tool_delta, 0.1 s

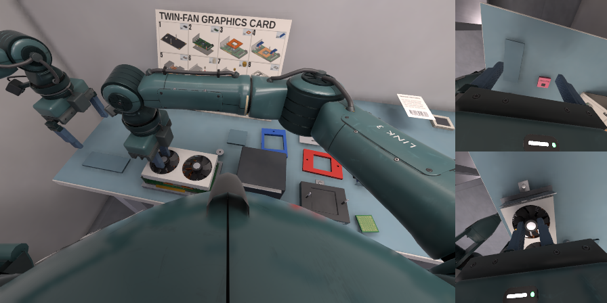R -169 400 266, 0 100 0, 21 0 98, 26. L -382 382 355, 0 100 0, 20 0 98, 108. Base. Head 0 54. Camera 477, 0 81 58, 100 0 0

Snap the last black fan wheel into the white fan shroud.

R500500513500500500474 L500500500 B500500500
